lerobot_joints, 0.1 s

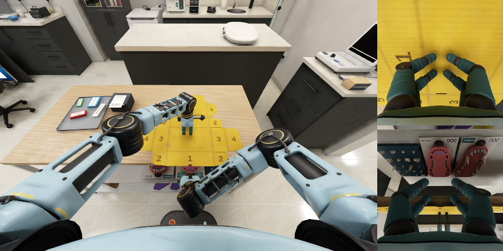R joints 63 10 -123 115 18 -90 35, 311 -7 -17, 57 0 -82, 0 100 0, 41, tips 19 -28 131, 19 29 131, -19 28 131, -19 -28 131. L joints 71 -7 -93 32 81 -74 40, 557 6 16, -1 -1 -100, -100 1 1, 17, tips 18 19 130, 19 -15 129, -19 -14 129, -19 14 129. Torso joints 748. Base. Head 0 52. Camera 124 1 622, 62 0 -79, 0 -100 0
{"right_j1.pos": 63.1, "right_j2.pos": 10.3, "right_j3.pos": -123.3, "right_j4.pos": 114.7, "right_j5.pos": 18.1, "right_j6.pos": -90.4, "right_j7.pos": 34.7, "right_grip.pos": 36, "right_thumb_x.pos": 18.8, "right_thumb_y.pos": -28.3, "right_thumb_z.pos": 131.4, "right_index_x.pos": 18.6, "right_index_y.pos": 28.5, "right_index_z.pos": 131.4, "right_middle_x.pos": -18.6, "right_middle_y.pos": 28.1, "right_middle_z.pos": 131.4, "right_ring_x.pos": -18.6, "right_ring_y.pos": -28.1, "right_ring_z.pos": 131.4, "left_j1.pos": 70.8, "left_j2.pos": -6.8, "left_j3.pos": -93.3, "left_j4.pos": 32.1, "left_j5.pos": 81.3, "left_j6.pos": -73.5, "left_j7.pos": 40.2, "left_grip.pos": 15, "left_thumb_x.pos": 18.3, "left_thumb_y.pos": 18.7, "left_thumb_z.pos": 129.5, "left_index_x.pos": 18.6, "left_index_y.pos": -14.6, "left_index_z.pos": 129.0, "left_middle_x.pos": -18.6, "left_middle_y.pos": -13.6, "left_middle_z.pos": 128.6, "left_ring_x.pos": -18.6, "left_ring_y.pos": 14.2, "left_ring_z.pos": 128.9, "t1.pos": 748.2, "forward.pos": 0.0, "left.pos": 0.0, "turn_left.pos": 0.0, "pan.pos": -0.1, "tilt.pos": 52.1}

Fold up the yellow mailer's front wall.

{"right_j1.pos": 63.3, "right_j2.pos": 10.6, "right_j3.pos": -123.2, "right_j4.pos": 114.8, "right_j5.pos": 18.3, "right_j6.pos": -90.2, "right_j7.pos": 34.5, "right_grip.pos": 36, "right_thumb_x.pos": 18.7, "right_thumb_y.pos": -28.6, "right_thumb_z.pos": 131.4, "right_index_x.pos": 18.6, "right_index_y.pos": 28.8, "right_index_z.pos": 131.5, "right_middle_x.pos": -18.6, "right_middle_y.pos": 28.2, "right_middle_z.pos": 131.3, "right_ring_x.pos": -18.6, "right_ring_y.pos": -28.1, "right_ring_z.pos": 131.3, "left_j1.pos": 69.9, "left_j2.pos": -8.5, "left_j3.pos": -93.8, "left_j4.pos": 29.0, "left_j5.pos": 80.8, "left_j6.pos": -72.5, "left_j7.pos": 39.5, "left_grip.pos": 25, "left_thumb_x.pos": 19.1, "left_thumb_y.pos": 21.7, "left_thumb_z.pos": 131.9, "left_index_x.pos": 18.6, "left_index_y.pos": -21.9, "left_index_z.pos": 131.9, "left_middle_x.pos": -18.6, "left_middle_y.pos": -23.4, "left_middle_z.pos": 131.6, "left_ring_x.pos": -18.6, "left_ring_y.pos": 22.5, "left_ring_z.pos": 131.9, "t1.pos": 747.4, "forward.pos": 0.1, "left.pos": 0.0, "turn_left.pos": 0.0, "pan.pos": -0.1, "tilt.pos": 52.1}
